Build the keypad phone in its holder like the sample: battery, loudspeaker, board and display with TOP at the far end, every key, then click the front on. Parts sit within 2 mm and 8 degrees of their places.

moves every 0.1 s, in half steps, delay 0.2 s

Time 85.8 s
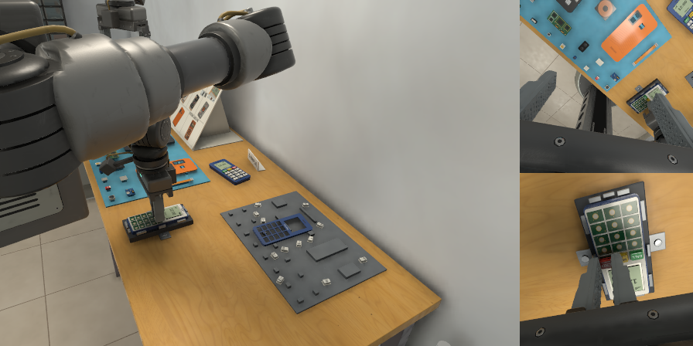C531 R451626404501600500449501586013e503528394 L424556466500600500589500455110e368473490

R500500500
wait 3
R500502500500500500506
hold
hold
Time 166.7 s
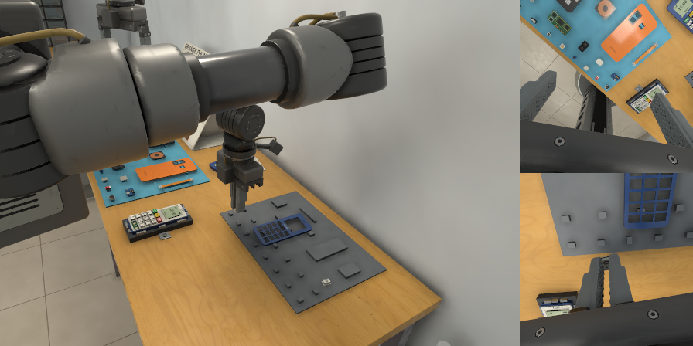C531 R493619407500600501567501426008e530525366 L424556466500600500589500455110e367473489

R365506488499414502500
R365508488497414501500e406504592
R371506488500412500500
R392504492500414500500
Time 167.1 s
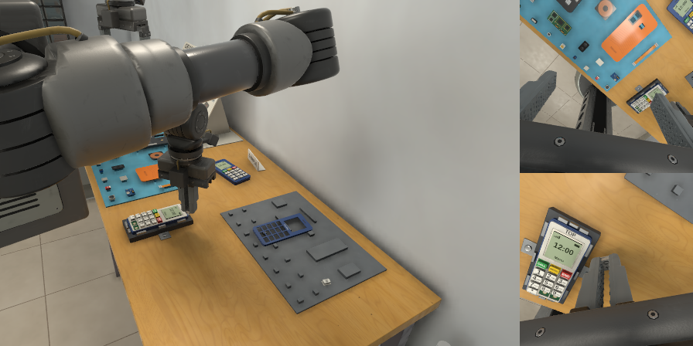C531 R466620405500600501597500477008e517526383 L424556466500600500589500455110e367473489

R414506492500424500500
R437514492500440500500
R460520495500460500500
R483522498499482502500
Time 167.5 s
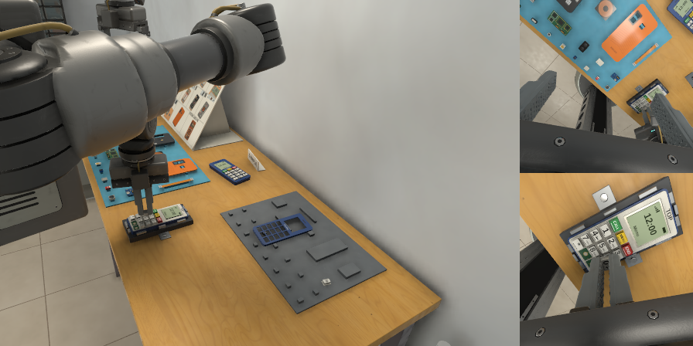C531 R443621403500600500594500535008e498527398 L424556466500600500589500455110e368472489

R497520501
R503516499
R501510498500500500500
hold
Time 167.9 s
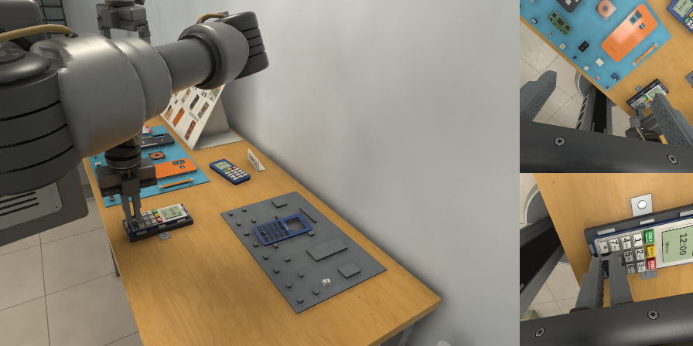C531 R438625402500600500586500551008e493531400 L424556466500600500589500455110e368472489

hold
hold
hold
R500500500
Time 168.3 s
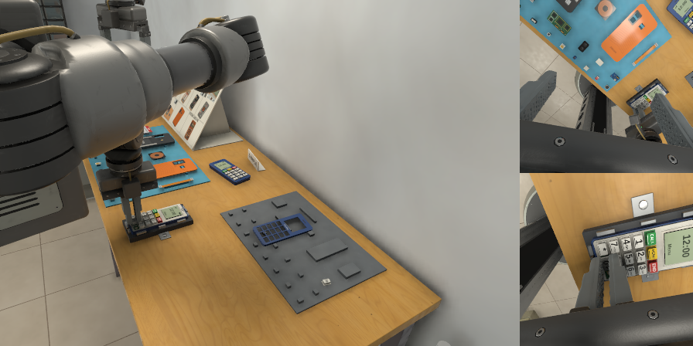C531 R438626402500600500586500551008e493532400 L424556466500600500589500455110e368472489

R500500500500500500506
hold
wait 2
R500498500
R500488500
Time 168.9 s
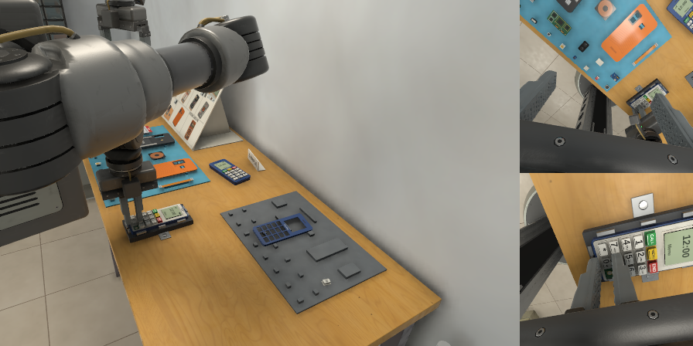C531 R438626402500600500586500551014e493532400 L424556466500600500589500455110e368472489

R503476499500500500505
R514474494500502500500
R533480488500504500500
R560490479500506500500
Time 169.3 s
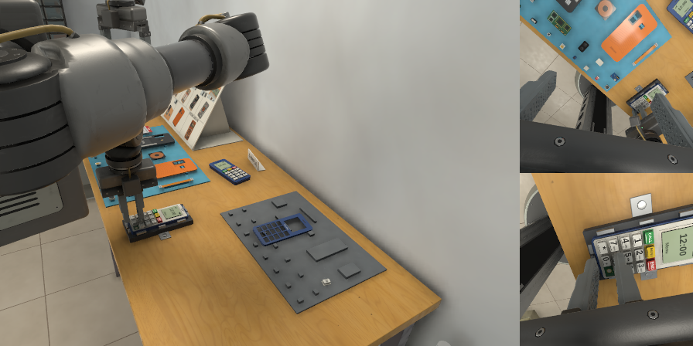C531 R438624402500600500586500551019e493530400 L424556466500600500589500455110e368472489

R582494472500508500500
R606496464500508500500
R622494459500508500500e610480408
R630494456500508500500
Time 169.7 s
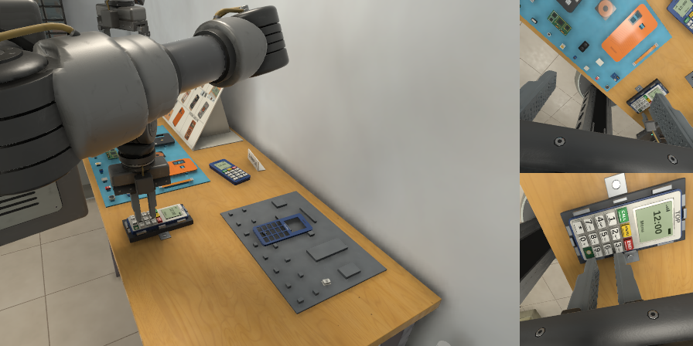C531 R448621399500600500588500548019e503527394 L424556466500600500589500455110e368472489

R630492456500508500500
R627494457500508500500
R629496458500508500500
R632500457498510499500
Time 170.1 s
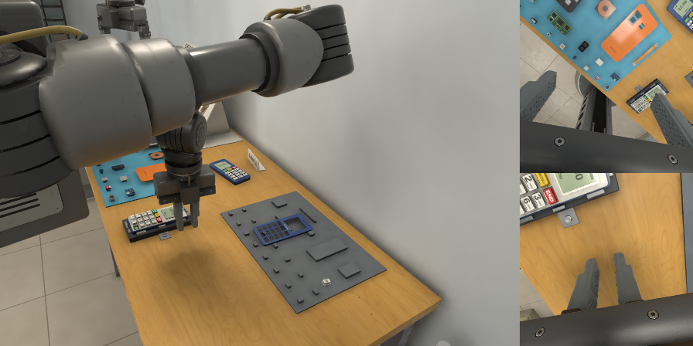C531 R473620390499600500590501543019e525524373 L424556466500600500589500455110e367473489

R630502456498510499500e555492366
R630504456501508498500e540492372
R631506454501508498500e528498379
R632508457501508498500e519498391
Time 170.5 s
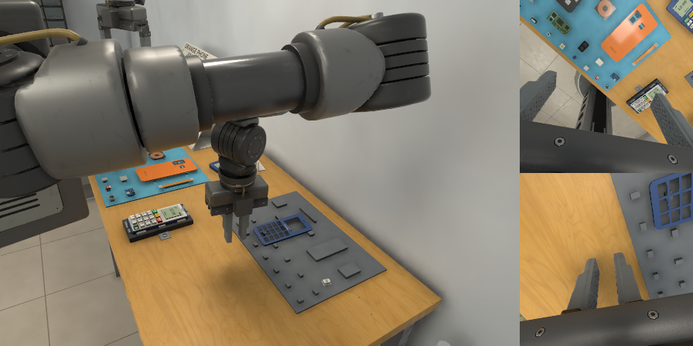C531 R499620382499600500593501537019e539523346 L424556466500600500589500455110e367473489

R627508457500508500500e510500409
R614508461498508499500e507502429
R595514468498508499500
R572524478501506498500
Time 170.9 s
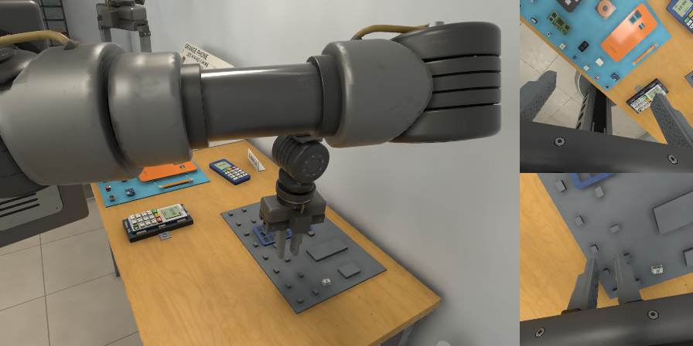C531 R525621373499600500595501532019e544522324 L425556466500600500589500455110e367472489

R551534483501506498500
R528528489
hold
hold
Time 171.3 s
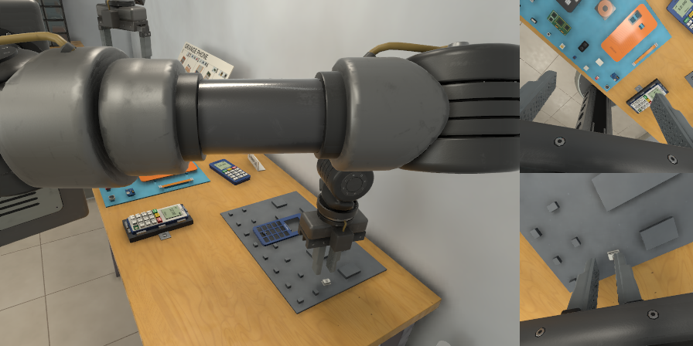C531 R540626368499600500596501528019e545525316 L424556466500600500589500455110e368472490

hold
hold
hold
R500514500500496500500
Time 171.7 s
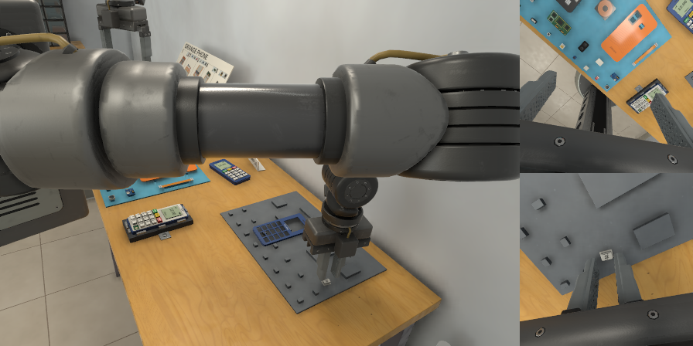C531 R542627368500600500596500527019e545526316 L424556466500600500589500455110e368472489

R500528500500494500500
R500528500500494500500
R500514500
hold
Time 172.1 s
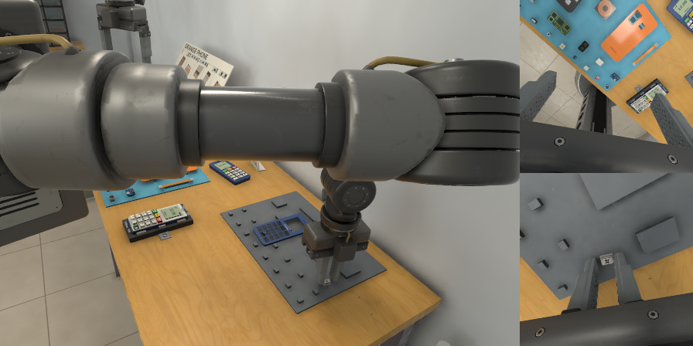C531 R542631368500600500596500529019e545528316 L424556466500600500589500455110e368472489

R500500500500500500497
R500500500
hold
R500500500500500500497
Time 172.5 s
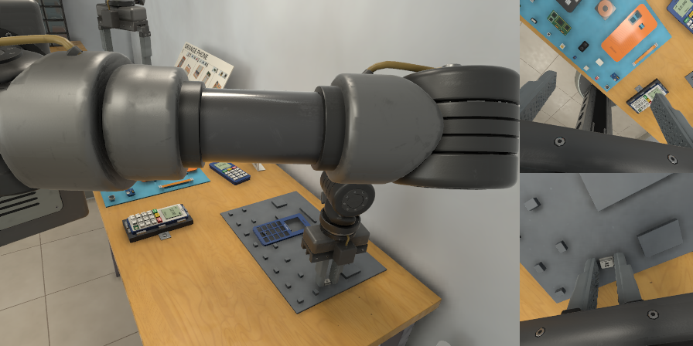C531 R542632368500600500595500530019e545529317 L424556466500600500589500455110e368472489

hold
R500500500500500500497
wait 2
R500496500
R500484500
R497468501500498500500
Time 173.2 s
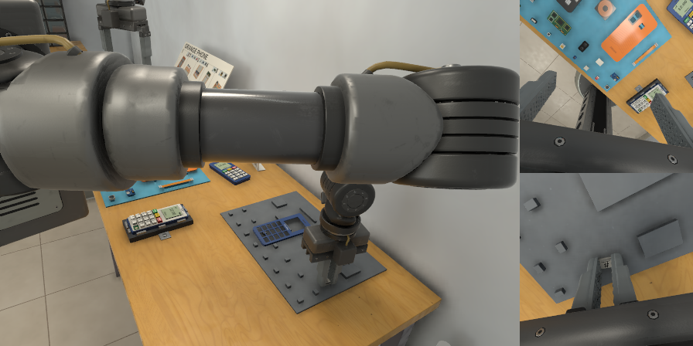C531 R542632368500600500595500530013e545529317 L424556466500600500589500455110e368472489

R482454504500490500500
R464450509500478500500
R442458518500460500500
R423474524500448500500e496474538
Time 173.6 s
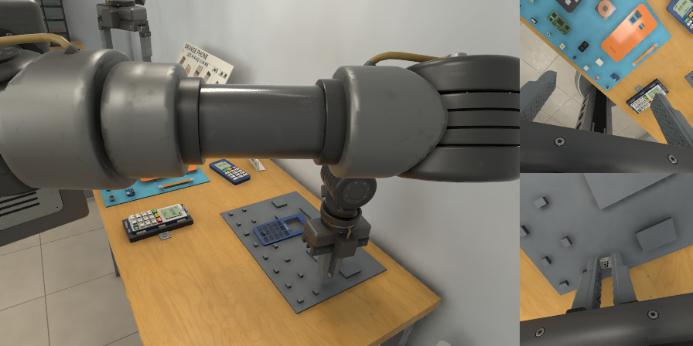C531 R541627368500600500595500532013e545526316 L425556466500600500589500455110e368472489

R399488532500442500500
R383492537500442500500
R372492540500442500500
R371492538499442502500
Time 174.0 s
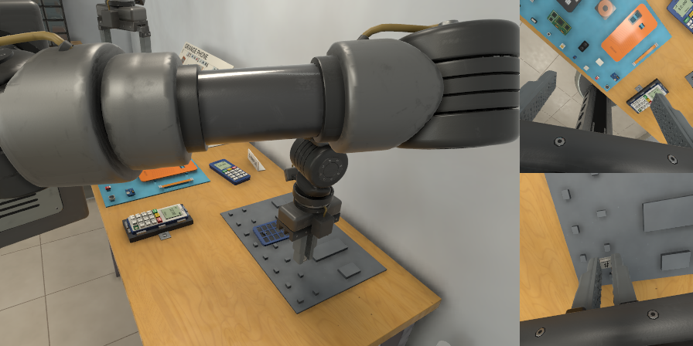C531 R526621372500600500580500560013e544521322 L424556466500600500589500455110e367473489

R371494538499442502500e466498624
R373496539500442500500e454494634
R372500540500442500500
R370502539500442500500
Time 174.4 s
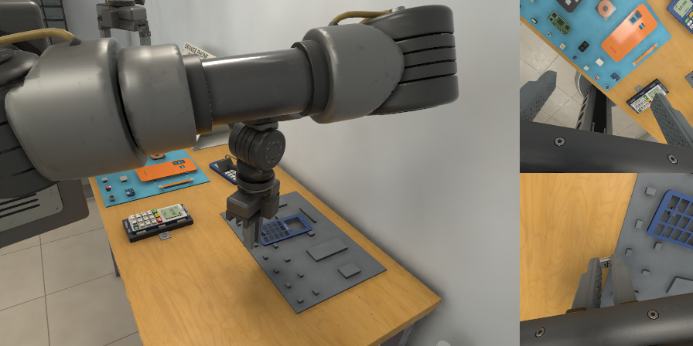C531 R501619380500600500550500587013e540520344 L424556466500600500589500455110e367473489

R371504538499442502500
R371506538499442502500
R375506538500444500500
R375506538500444500500e389508608
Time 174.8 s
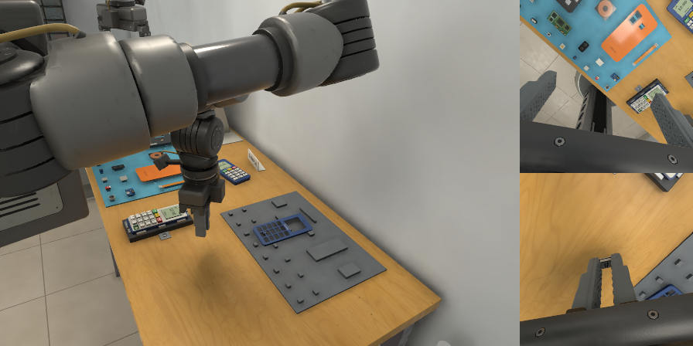C531 R479619387501600500517500599013e526522372 L424556466500600500589500455110e368472489

R386504534500442500500
R405504528500444500500
R429510520501454503500
R453518514501466503500
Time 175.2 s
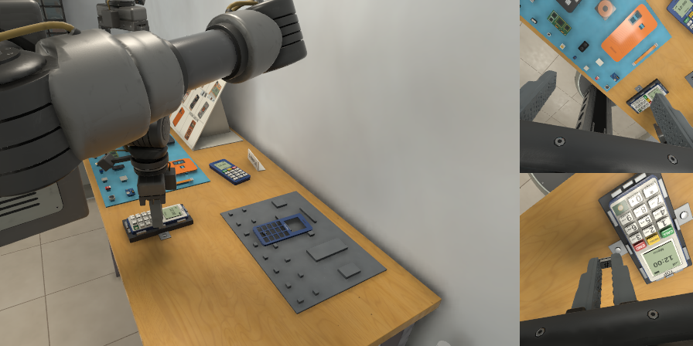C531 R452621395501600500473501596013e505524393 L424556466500600500589500455110e368472489

R476522508500480500500
R490520502500492500500
R500516500
R501512498
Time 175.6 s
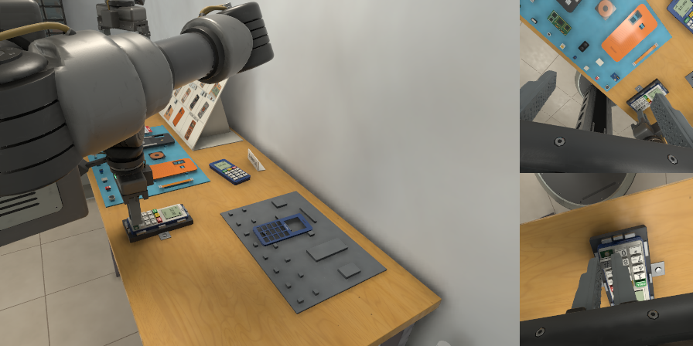C531 R440624398501600500449501586013e494527400 L424556466500600500589500455110e368472489

R501508498
hold
hold
hold
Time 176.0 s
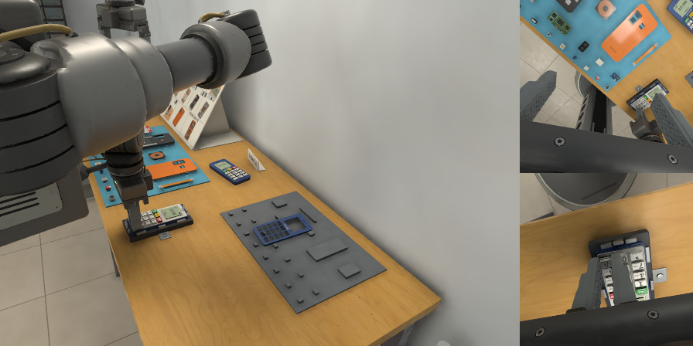C531 R440626398501600500449500586013e494530400 L424556466500600500589500455110e368472489

hold
R500500500500500500506
hold
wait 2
R500498500
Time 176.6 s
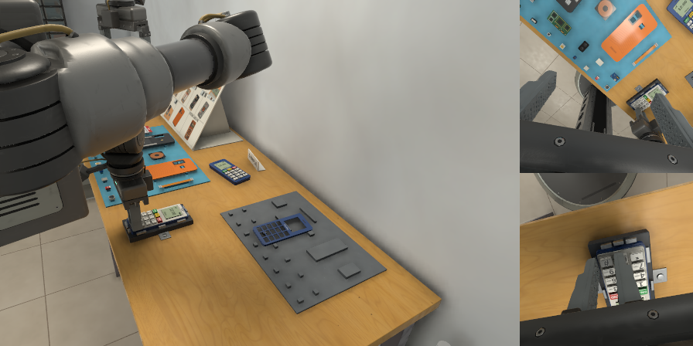C531 R440626398501600500449500586019e494530400 L424556466500600500589500455110e368472489

R500492500
R500482500500500500540
R500474500500500500540
R500472500500500500540
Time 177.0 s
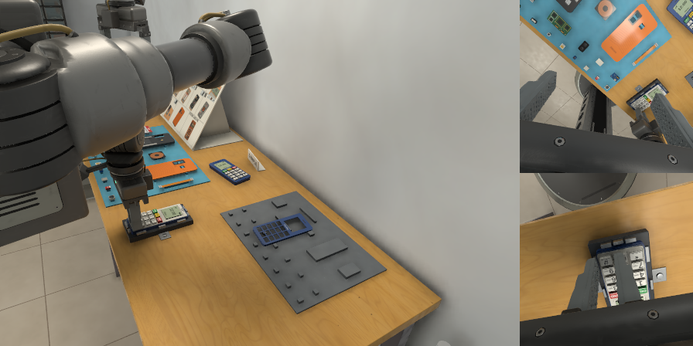C531 R440626398501600500449500586019e494530400 L424556466500600500589500455110e368472489

R500478500500500500540
R500488500500500500531
R501496498
hold
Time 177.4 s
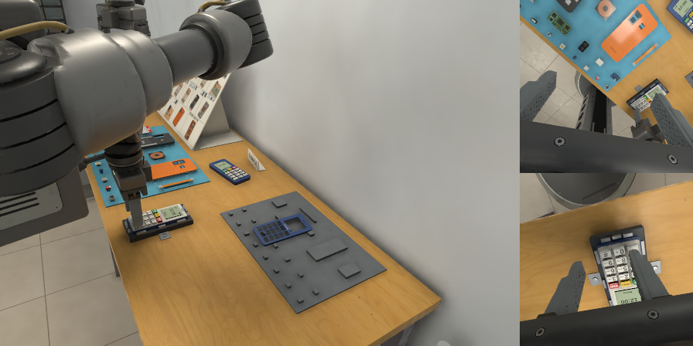C531 R440621398500600500449500586059e494525400 L424556466500600500589500455110e368472489

hold
hold
R511500501500518500500
R525502504502538501500
R543504504502564501500
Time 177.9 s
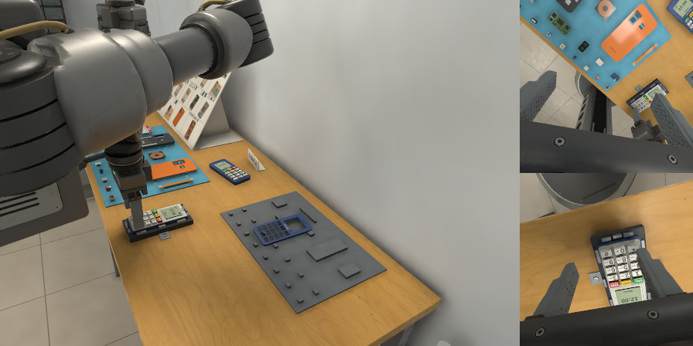C531 R440620398500600500449500586068e494525400 L424556466500600500589500455110e368472489

R555504503502580501500
R572502505502592501500
R584498507504594502500e574490443
R590496508504594502500
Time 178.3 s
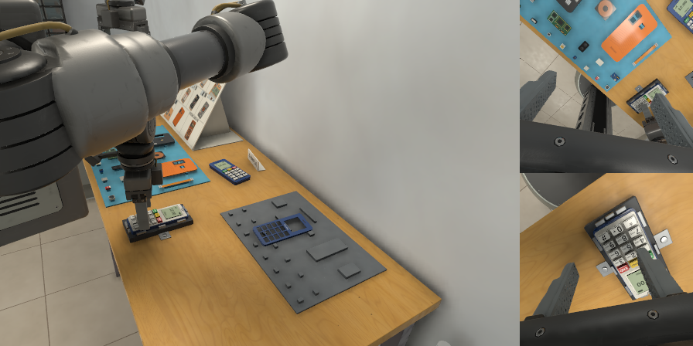C531 R448621399500600501485499599068e502525395 L424556466500600500589500455110e368472489

R591494506503592504500
R591494506503592504500
R592494509503594504500
R590496508500592504500
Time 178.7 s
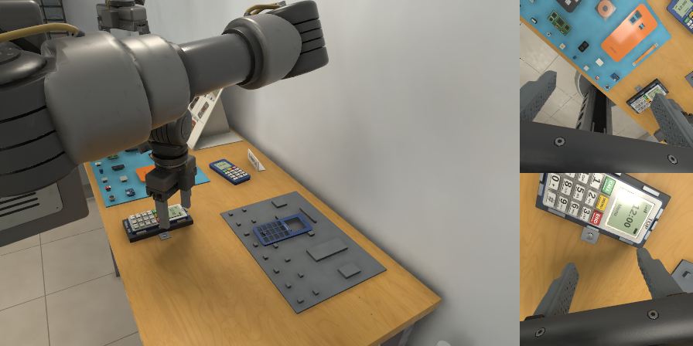C531 R464620400499600503547498588068e517524383 L424556466500600500589500455110e367473489

R589500507500592504500
R590502508502592505500e543500432
R590504508503592504500
R590504508502590505500
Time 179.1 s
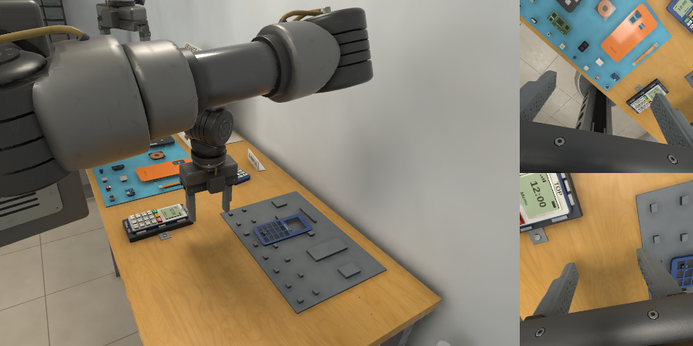C531 R483620402498600504590500543068e529524368 L424556466500600500589500455110e367473489

R590506508502592505500
R590506508501592507500
R588508509501592507500
R580512507501592507500
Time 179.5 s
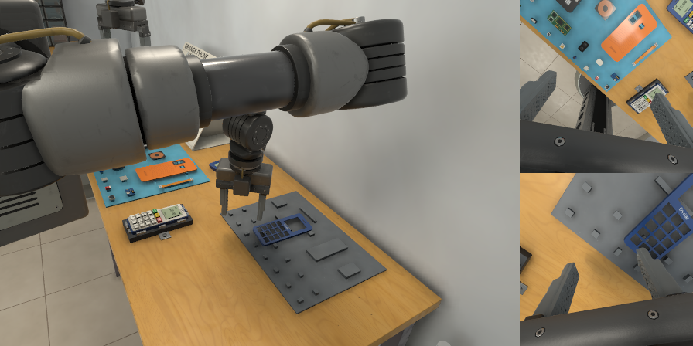C531 R501621404498600506598504480068e536526355 L424556466500600500589500455110e368472490

R564518506501588507500
R550526503502574505500
R536530505503556504500e505524489
R519522503501530503500
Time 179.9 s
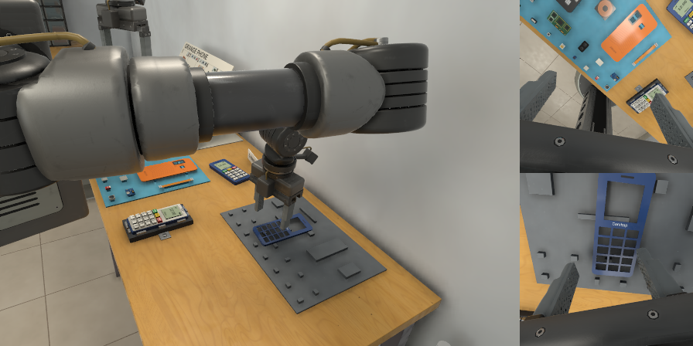C531 R516623405497600508567508427068e540530347 L424556466500600500589500455110e368472489

R506508501500512500500
hold
hold
hold
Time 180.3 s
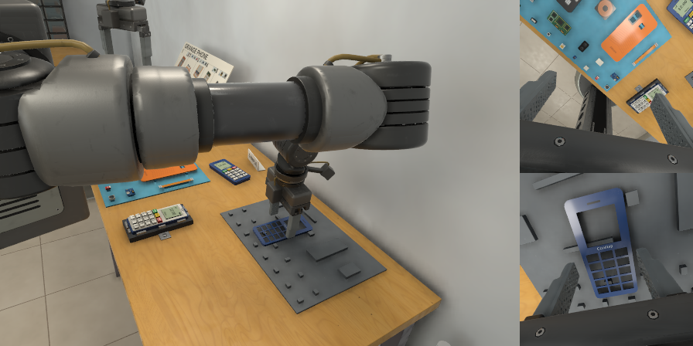C531 R521627405497599510546510412068e540534345 L425556466500600500589500455110e367473489

R504506502
R509512505
R507516504
R504516502
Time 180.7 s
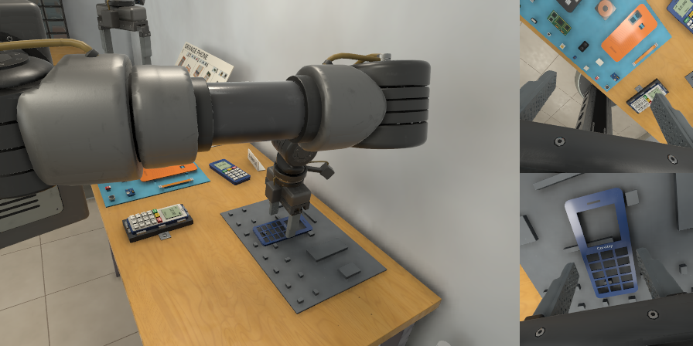C531 R521627406498599510546510412068e540534346 L424556466500600500589500455110e367473489

R500514500
R500510500
hold
R500500500500500500483
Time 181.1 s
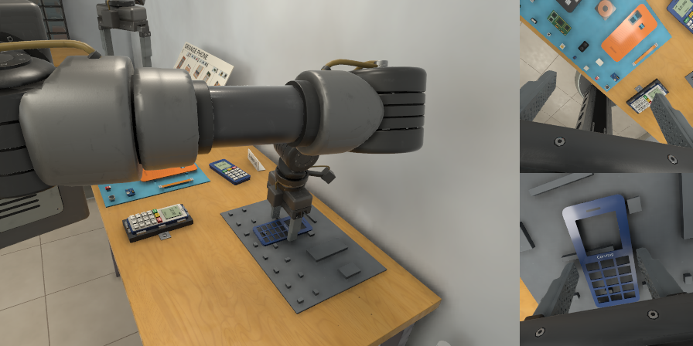C531 R522630406498599510546510412068e540536346 L424556466500600500589500455110e367473489

hold
hold
hold
R500498500
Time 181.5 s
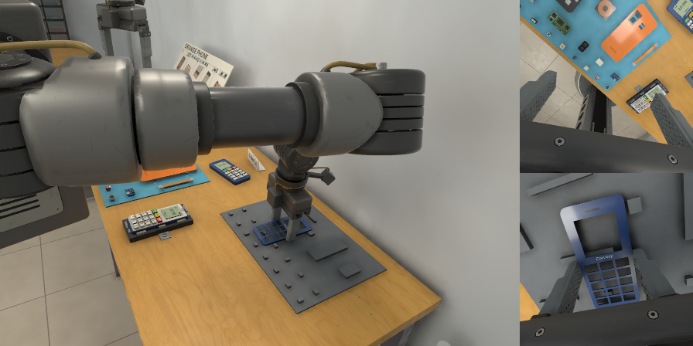C531 R522631406498599510546510412059e540536346 L424556466500600500589500455110e367473489

R501484498
R496468498
R482452500
R459448502498498499500
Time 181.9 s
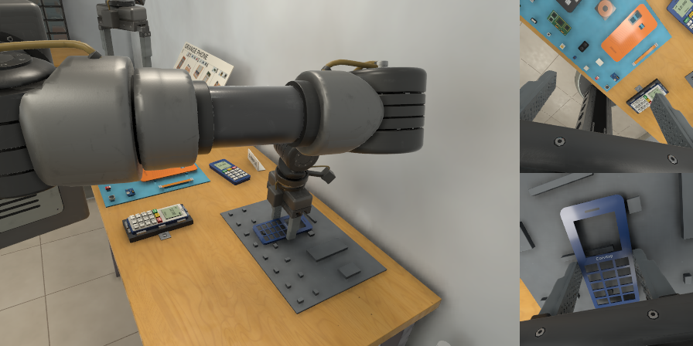C531 R523629406498599510546510412059e540536346 L424556466500600500589500455110e367473489

R433460504
R411478504496498500500
R384488504494498499500
R364490507494496499500e458484591
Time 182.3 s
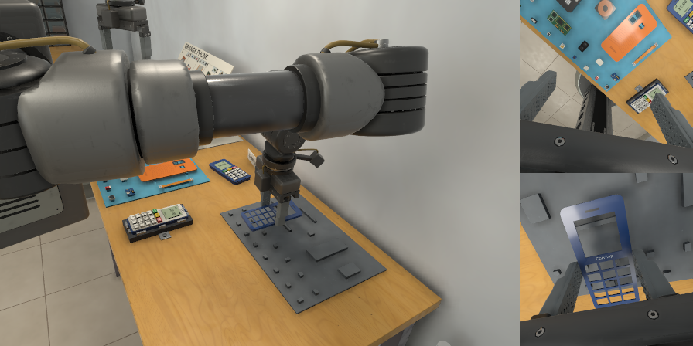C531 R513621406498600509547509412059e539530348 L424556466500600500589500455110e367473489

R353494506496496500500e442474605
R351498505496496500500e430478610
R352504504496498500500e419496611
R356506505496498500500e405496611
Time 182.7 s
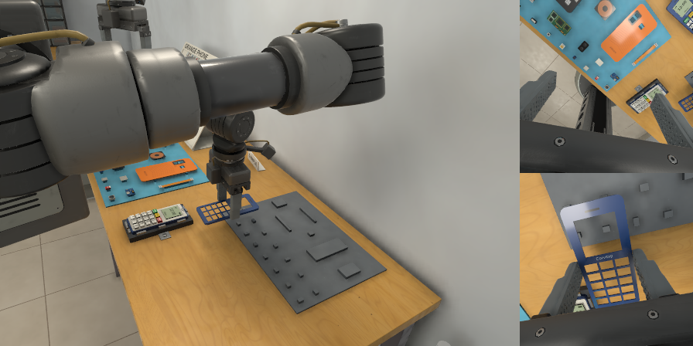C531 R487619407499600506549506413059e531527364 L425556466500600500589500455110e368473489

R370508504496498500500e399488601
R393508504496498500500e410490580
R420508502496498500500
R444512501
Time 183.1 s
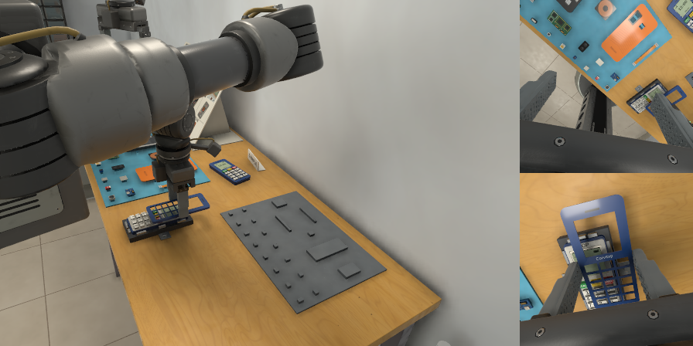C531 R459620408500600503550502413059e514525386 L424556466500600500589500455110e367473489

R470514501
R489518499
R500518500
R500512500
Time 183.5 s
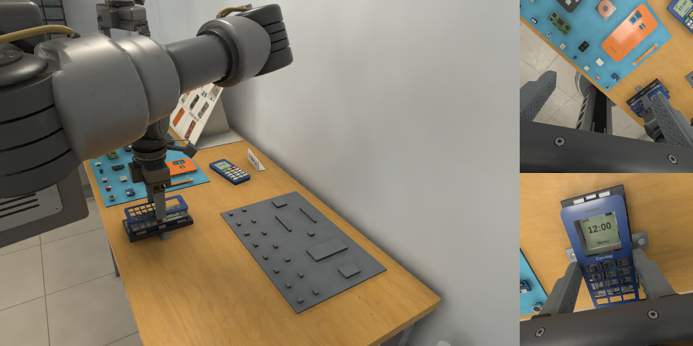C531 R449623409500600501551501414059e503527395 L424556466500600500589500455110e367473489

R500506500
hold
hold
hold
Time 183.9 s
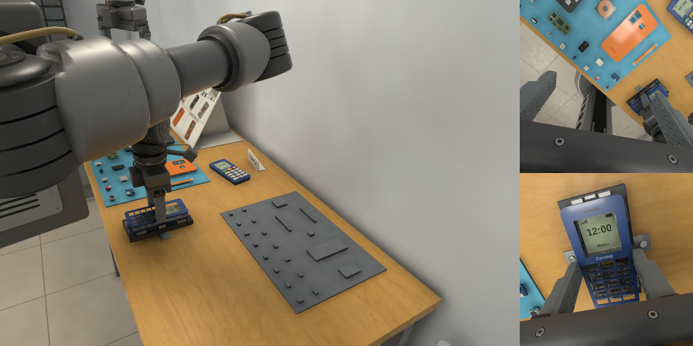C531 R449625409499600501551501414059e503529395 L424556466500600500589500455110e367473489

R500504500
R500510500501498498500
R500512500
R500510500
R500506500
R500506500
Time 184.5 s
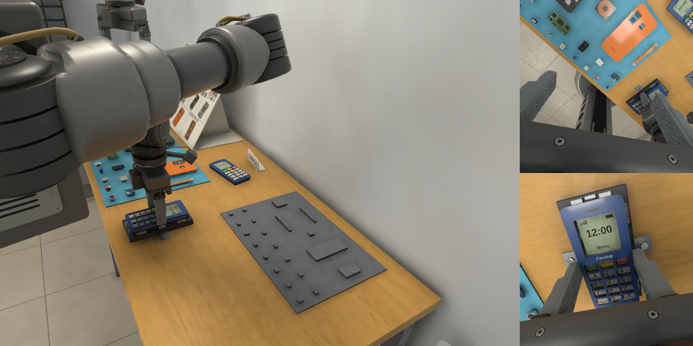C531 R449627409500600501551501414059e502530395 L424556466500600500589500455110e367473489

hold
hold
R500504500
R500508500
R500510500
